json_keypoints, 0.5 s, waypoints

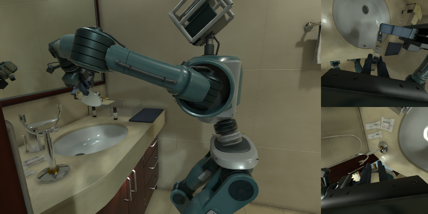R 622 48 260, -3 80 -60, 3 -60 -80, 19. L 542 78 285, 4 -59 -80, -1 -81 59, 16. Base. Camera 57 767 406, 21 -94 -25, -98 -22 -2
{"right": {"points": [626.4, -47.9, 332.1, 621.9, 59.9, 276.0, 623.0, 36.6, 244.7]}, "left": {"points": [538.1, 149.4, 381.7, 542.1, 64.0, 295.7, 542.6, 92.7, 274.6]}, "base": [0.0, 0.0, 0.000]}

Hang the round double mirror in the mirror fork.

{"right": {"points": [612.9, -101.5, 365.9, 608.4, 6.3, 309.8, 609.5, -17.1, 278.5]}, "left": {"points": [546.6, 177.7, 418.3, 551.2, 102.6, 324.2, 544.3, 118.3, 313.5]}, "base": [0.0, -0.1, 0.000]}
